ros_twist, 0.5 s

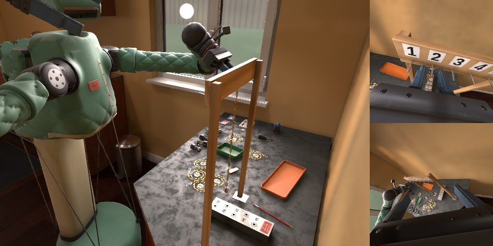R 513 -578 743, 78 37 -50, 17 -90 -40, 110. L 785 -189 542, 77 -28 -57, -34 -94 0, 30. Camera 785 -998 749, -19 88 -43, 98 22 2

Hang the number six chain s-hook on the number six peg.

right_twist: {linear: {x: 0.000, y: 0.000, z: 0.000}, angular: {x: 0.00, y: 0.00, z: 0.00}}
right_gripper: {position: 0.110}
left_twist: {linear: {x: -0.001, y: -0.001, z: 0.001}, angular: {x: 0.00, y: 0.00, z: 0.00}}
left_gripper: {position: 0.000}
